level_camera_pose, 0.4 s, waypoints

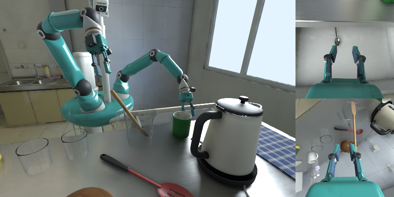R -168 99 547, 28 84 -47, 93 -36 -8, 28. L 249 392 770, 9 75 -66, -98 -4 -18, 46. Camera 525, 0 36 93, 100 -1 0
R458525387528584453593464492028 L562598442509575434402496482046

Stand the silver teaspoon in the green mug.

L572619432524572435406500466045
